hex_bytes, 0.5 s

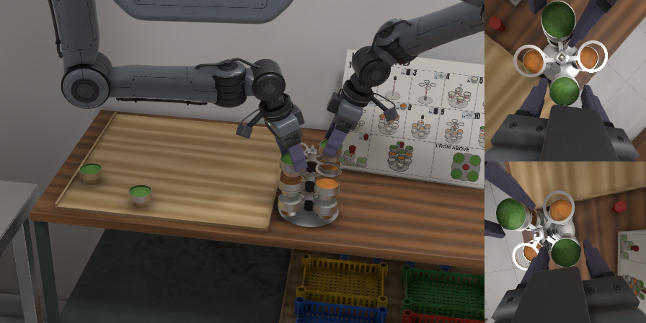R 217 891 1602, -34 94 6, 16 0 99, 63. L 127 891 1537, 32 94 12, 36 0 -93, 63. Base. Camera 1057, 1 51 86, 100 -2 0

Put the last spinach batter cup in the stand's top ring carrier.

B3175A70F8008008005415FC60D5B37D686A870546800800800
